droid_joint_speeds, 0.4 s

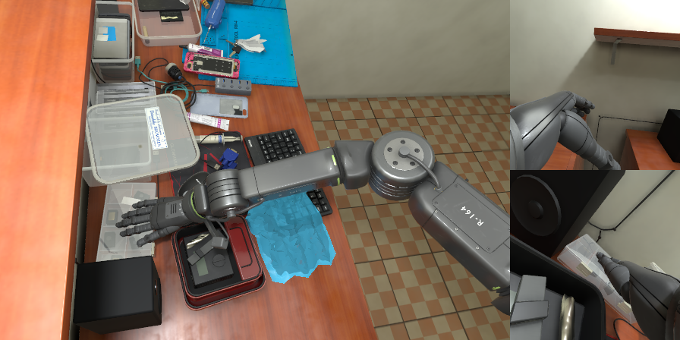R joints 71 71 -92 72 -98 27 -168, 579 -516 13, 10 -1 -99, 99 -9 10, 26, tips 47 88 62, 22 121 81, 3 130 83, -15 122 82, -34 103 71. L joints 119 25 -109 136 37 -77 163, 457 -35 256, 40 -63 -66, -90 -41 -16, 81, tips 13 10 103, 18 -89 104, 3 -89 105, -11 -90 102, -24 -88 86. Torso joints 611. Camera 548 -256 725, -22 -47 -85, -97 17 16

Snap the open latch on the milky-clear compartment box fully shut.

[0.18, 0.31, 0.11, 0.46, -0.27, 0.12, 0.25, 0.80, 0.000, 0.000, 0.000, 0.002, 0.000, -0.003, 0.000, -0.012, 0.008, 0.000, 0.002, -0.002, 0.000, 0.000, 0.000, 0.00, 0.01, 0.00, 0.02, 0.00, -0.01, 0.01, 0.00, 0.000, 0.000, 0.000, 0.000, 0.000, 0.000, 0.000, 0.000, 0.000, 0.000, 0.000, 0.000, 0.000, 0.000, 0.000, 0.000]
